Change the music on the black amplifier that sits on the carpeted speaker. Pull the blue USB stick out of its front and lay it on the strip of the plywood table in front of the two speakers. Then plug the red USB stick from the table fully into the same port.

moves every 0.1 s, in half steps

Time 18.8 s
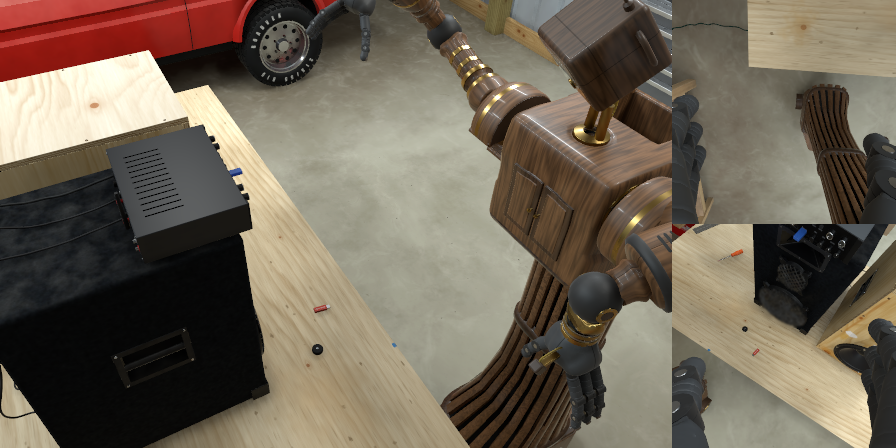C544 R501668592457573447412480544126t500425645i523574647m500574647r477574647e577689651 L599731392500600500453500588126t500576645i523426647m500426647r477426647e676638411

hold
Ri500503499r500503499
Ri500511495r500511495
Ri500517491r500517491
Ri500519489r500519489
Ri500516489r500516489
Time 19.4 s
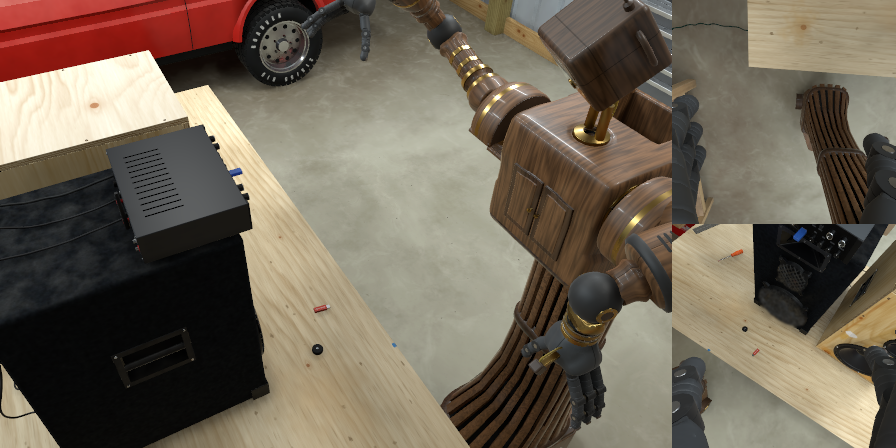C544 R501668592457573447412480544126t500425645i523592637m500574647r477592637e577689651 L599731392500600500453500588126t500576645i523426647m500426647r477426647e676638411

Ri500512491r500512491
Ri500508493r500508493
Ri500505496r500505496
Rt500501500m500499500
R492508486497504493500t500509500m500491500
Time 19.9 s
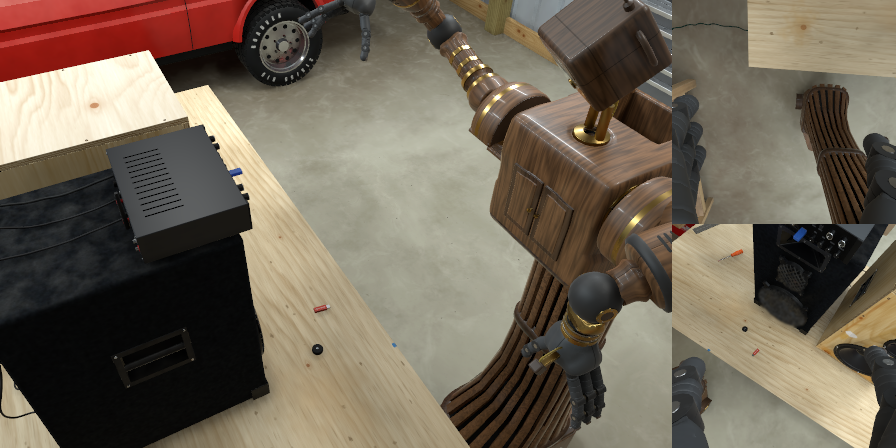C544 R501669592457573447412480544126t500425645i523603629m500573647r477603629e577689651 L599731392500600500453500588126t500576645i523426647m500426647r477426647e676638411

R478522466493512485500t500512500m500488500
R465536445488520476500t500511500m500489500
R457542432481528466500t500509499m500490499
R454548427476534461500t500507499m500489499 L500500498
R452552425472538461500t500506500m500489500
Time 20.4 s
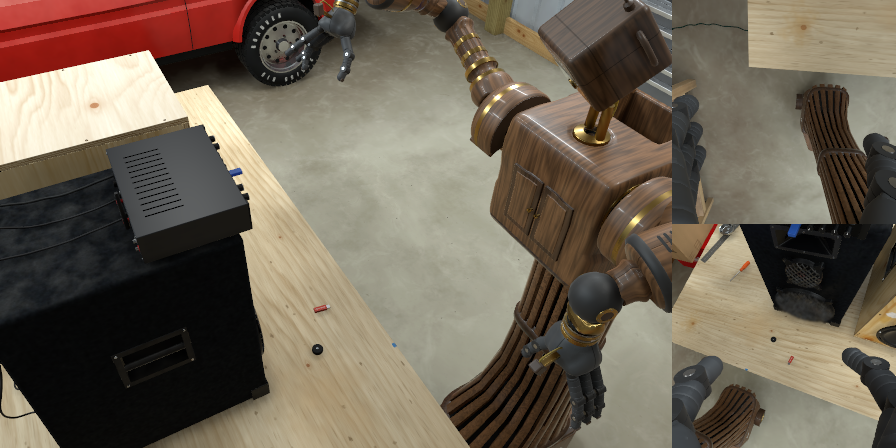C544 R491680575466576445425513565095t500440645i523603629m500553646r477603629e579674646 L599731392500600500453500588126t500576645i523426647m500426647r477426647e675638411

R450554426468538460500t500507500m500488500
R451556429464538459500t500507500m500487500
R451560431462538463500t500508500m500488500
R453562431459536465500t500509500m500488500
R455564433455536466500t500509500m500488500
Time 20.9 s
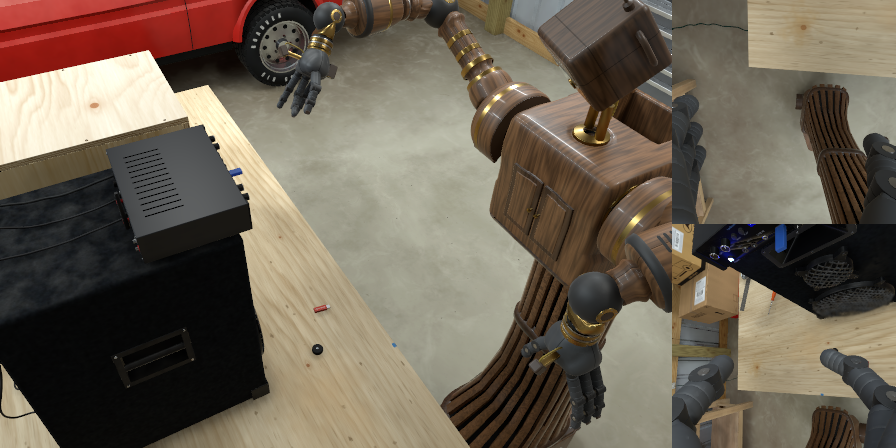C544 R477696556470566431463559572068t500450645i523603629m500536647r477603629e570667638 L599731392500600500453500588126t500576645i523426647m500426647r477426647e676638411

R456568438453536467500t500509500m500489500
R459570444448536471500t500509500m500495500
R461568453448536473500t500509500m500496500
R468564464448536475500t500511500
R473558471447536479500t500512500
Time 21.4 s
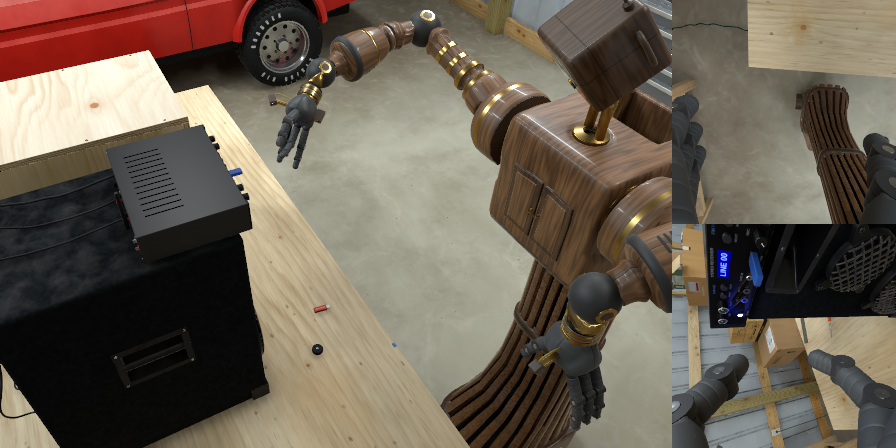C544 R467714542459538417503591541046t500463645i523603629m500527647r477603629e561681640 L599731392500600500453500588126t500576645i523426647m500426647r477426647e676638411

R479550478450534481500t500504500
R486540487458530485500t500508498i500497502m500486496r500497502
R491524492473520491500t500505499i500499500m500499500r500499500
R496510497489508496500t500509498i500499501m500490497r500499501
Rt500502501i500502499m500506502r500502499
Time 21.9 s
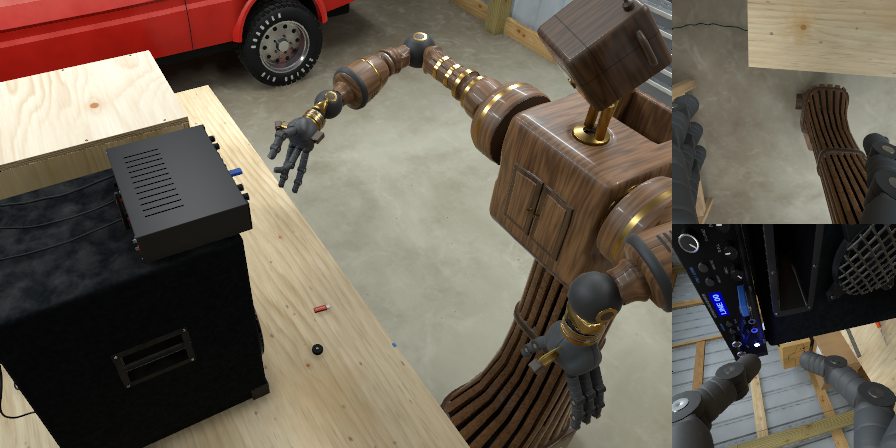C544 R463722540446520418517598513028t500473644i523602630m500519645r477602630e559699643 L599731392500600500453500588126t500576645i523426647m500426647r477426647e676638411

hold
Rt500499501
hold
hold
R500500500496502499500
R498504498489508496500
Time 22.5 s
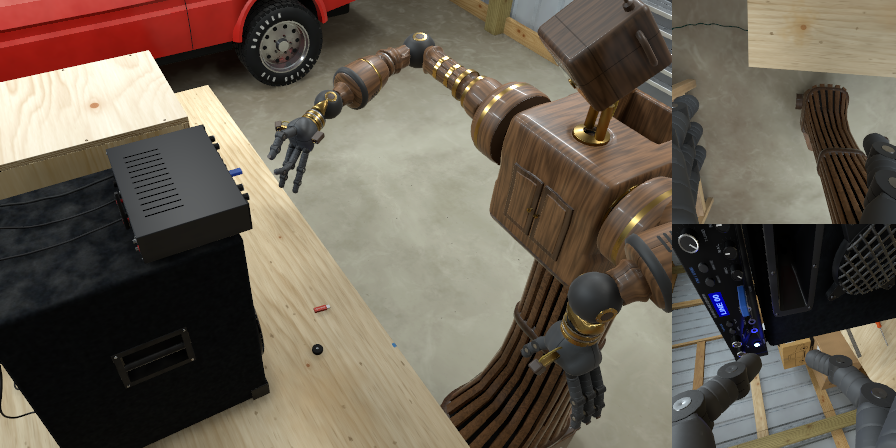C544 R463722540446520418517598512035t500472645i523603629m500525647r477603629e559700644 L599731392500600500453500588126t500576645i523426647m500426647r477426647e676638411

R499508496479514494500
R496512497471520491500
R496518501469522489500
R497522504469522489500
R499520504474520487500
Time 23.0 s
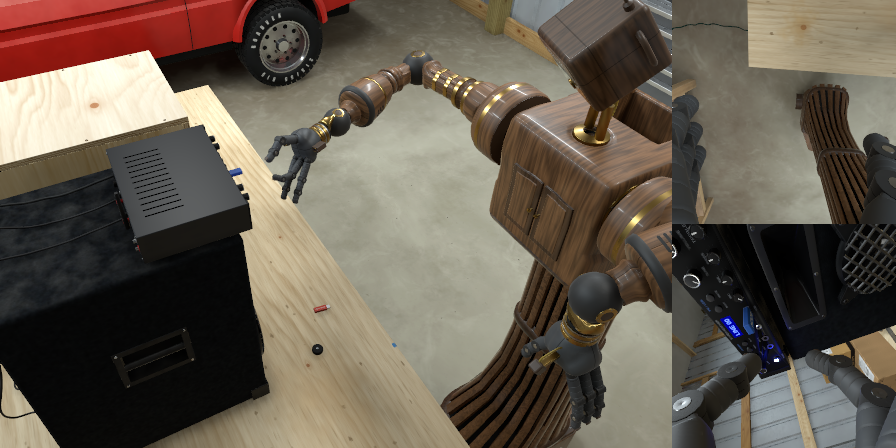C544 R462725540433505426525595484035t500472645i523603629m500525647r477603629e560716645 L599731392500600500453500588126t500576645i523426647m500426647r477426647e676638411

R499516504482516489500
R500508502491510494500
R502502500e502516498 Le500500500
Re500508500
hold
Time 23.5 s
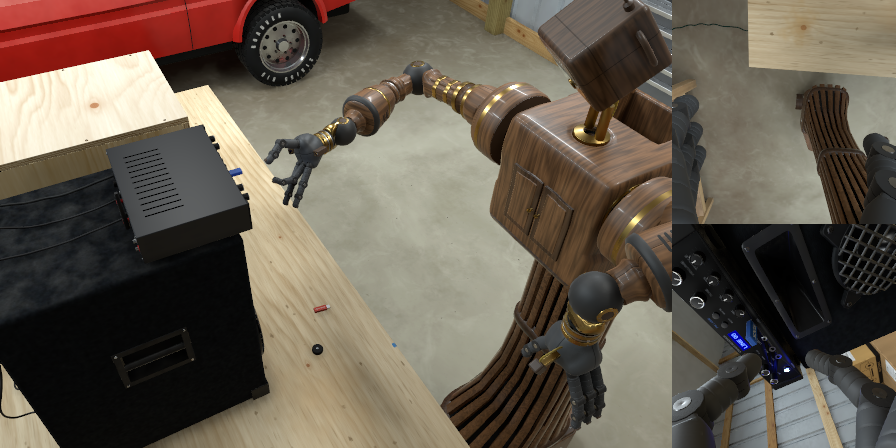C544 R462727540427502431528592473036t500472645i523603629m500525647r477603629e561722644 L599731392500600500453500588126t500576645i523426647m500426647r477426647e676638411

hold
R498494500483502491500
R498490500465506480500
R498488500456508474500
R498486498450510471500
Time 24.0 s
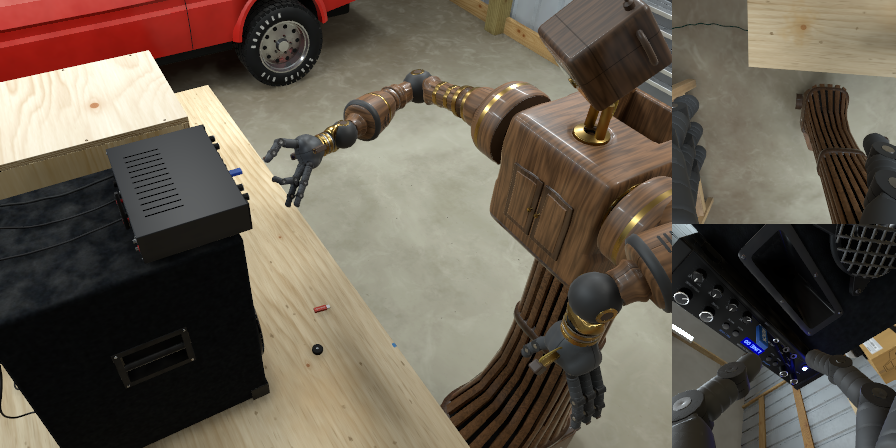C544 R461726540425498433536583457036t500472645i523603629m500525647r477603629e562730643 L599731392500600500453500588126t500576645i523426647m500426647r477426647e675638411

R496484497444510470500
R496484497442510470500
R496484497444508470500
R496484499444508470500
R496484499443508468500
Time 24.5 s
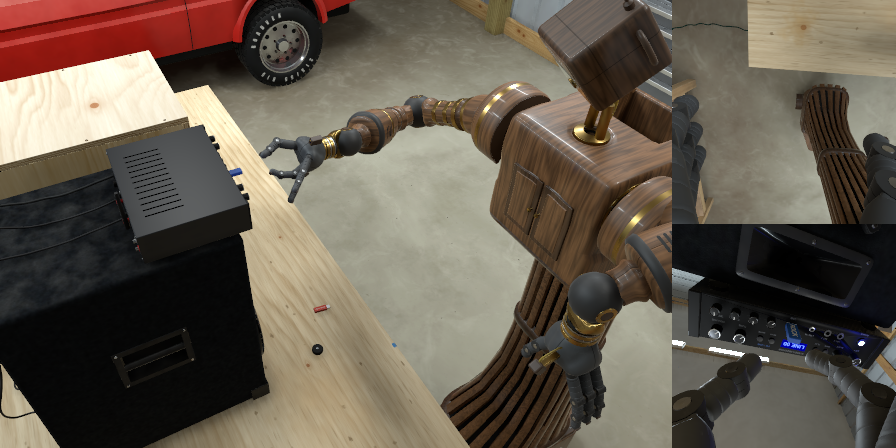C544 R460722540417487446549531418036t500472645i523603629m500525647r477603629e562747636 L599731392500600500453500588126t500576645i523426647m500426647r477426647e675638411

R498484498443508468500
R496484497444508470500
R496484497444508470500
R496482497444508470500
R494482497442508470500
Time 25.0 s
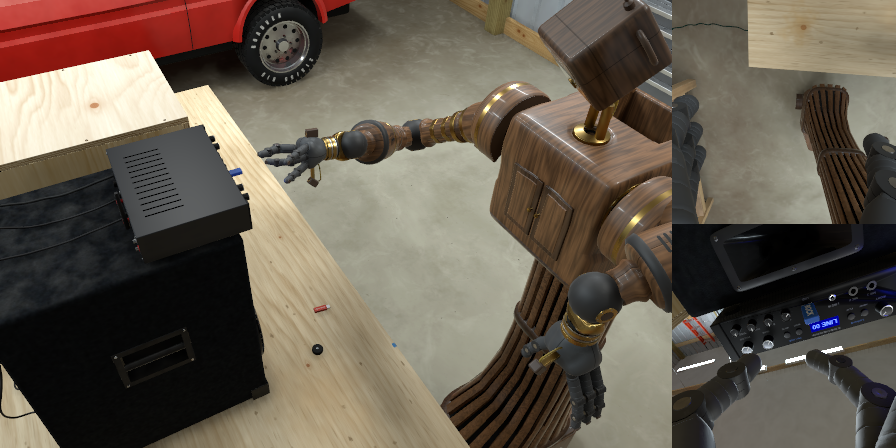C544 R459717540409487459543470415036t500472645i523603629m500525647r477603629e560761624 L599731392500600500453500588126t500576645i523426647m500426647r477426647e675638411

R494484497442508470500
R496484497444508470500
R496482497444508470500
R494482497442508470500
R494484497442508470500
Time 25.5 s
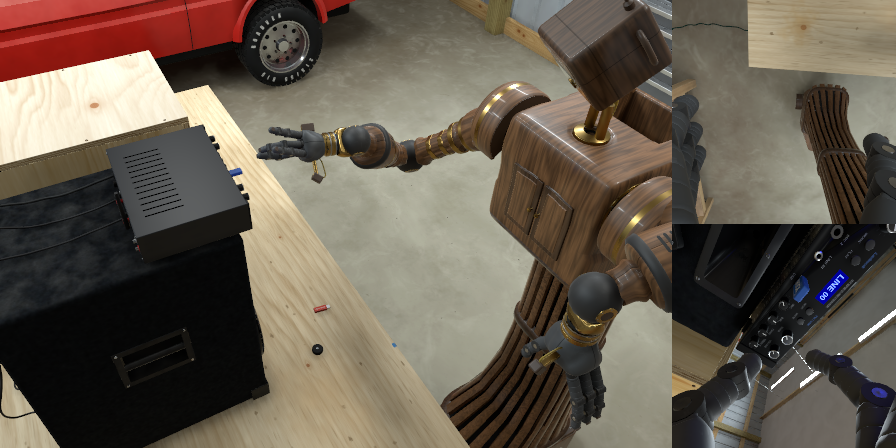C544 R457713539404495472521420444036t500472645i523603629m500525647r477603629e554769608 L599731392500600500453500588126t500576645i523426647m500426647r477426647e675638411

R495484495444508470500
R495482495444508470500
R495482495444508470500
R495482495444510470500
R495480493442510470500
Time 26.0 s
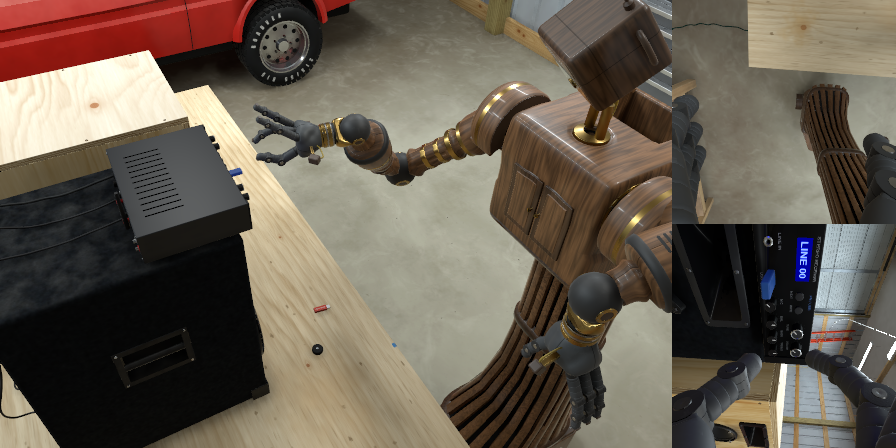C544 R455709538403509479492401494036t500472645i523603629m500525647r477603629e546769593 L599731392500600500453500588126t500576645i523426647m500426647r477426647e675638411

R495480493442510470500
R495482493445512468500
R495482491445512468500
R493480491445512468500
R495480491447512468500
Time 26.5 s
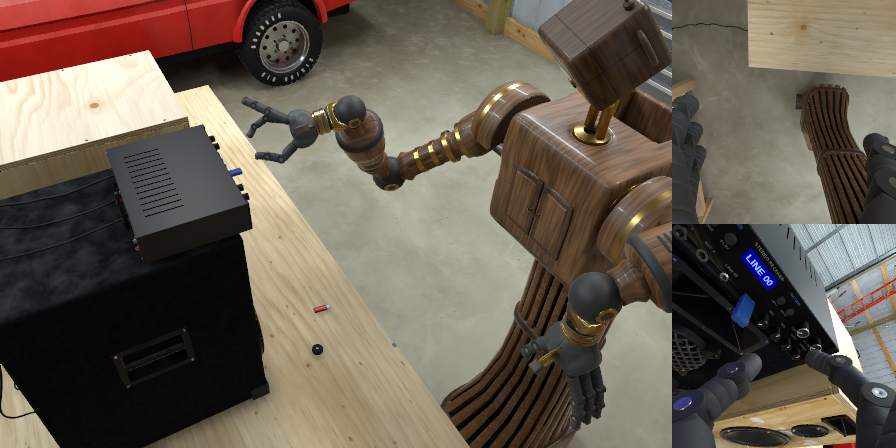C544 R454704535406527479466419547036t500472645i523603629m500525647r477603629e537762581 L599731392500600500453500588126t500576645i523426647m500426647r477426647e675638411

R495480491447514468500
R495480491445516466500
R498478489447516466500
R498478489449516467500
R496480489451516469500
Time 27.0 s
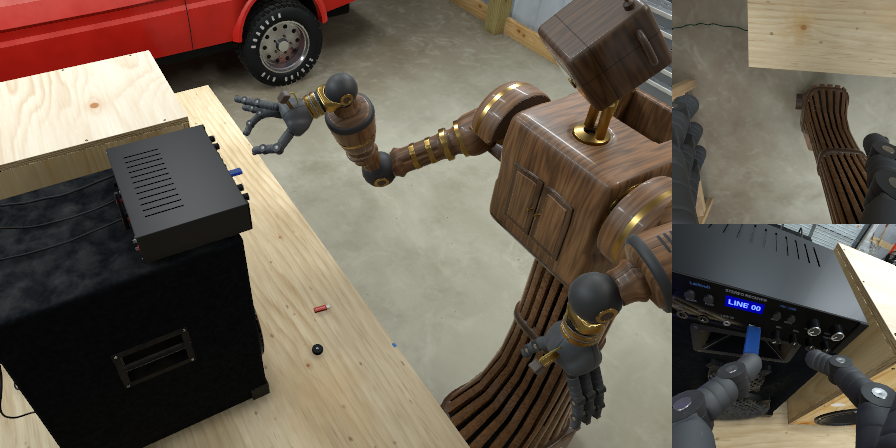C544 R453700533413542475458460581036t500472645i523603629m500525647r477603629e529751573 L599731392500600500453500588126t500576645i523426647m500426647r477426647e676638411

R497482491456514472500
R499486494464512475500
R498492498478508486500
hold
hold
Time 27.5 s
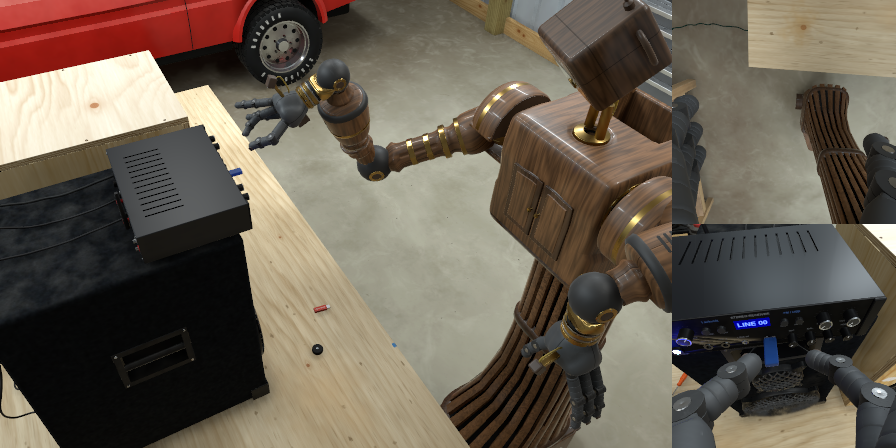C544 R452697531419550469463497593036t500472645i523603629m500525647r477603629e526746571 L599731392500600500453500588126t500576645i523426647m500426647r477426647e675638411

hold
R493516491
R487536483500498500500
R481548479
R479552478
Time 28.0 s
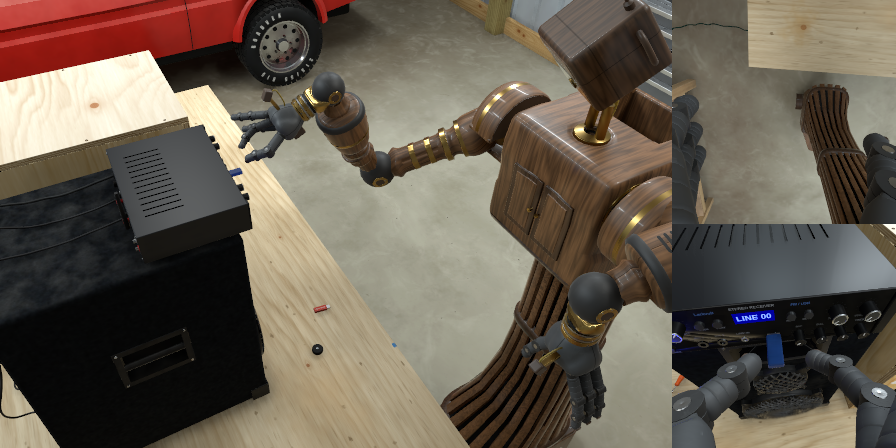C544 R449705527419550468462497592036t500472645i523603629m500525647r477603629e528750570 L599731392500600500453500588126t500576645i523426647m500426647r477426647e675638411

R481546479500498500500
R485538483
R488530488
R491520492
R494514497
